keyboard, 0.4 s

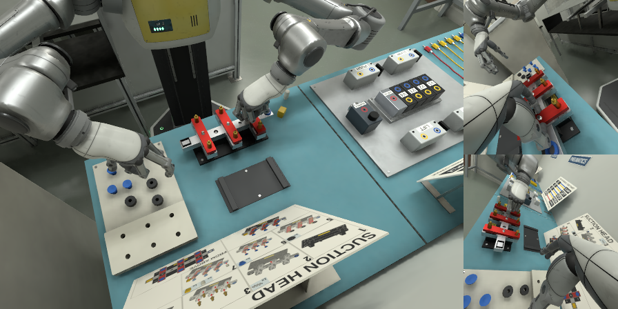R -197 490 263, 0 100 0, 100 0 -9, 104, tips 9 -10 133, 26 112 135, 7 112 136, -11 44 71. L 56 576 467, 0 100 0, 91 0 43, 11, tips 17 -32 122, 18 -68 123, 7 -48 67, -11 -47 60. Base. Camera 642, 0 86 51, 100 0 0

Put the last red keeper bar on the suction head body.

R> a2 f11 w2 q4 x26 thumb 3 14 1 index -1 -12 0 middle 0 -16 0 L> r1 s1 thumb 0 10 2 index -2 -10 3
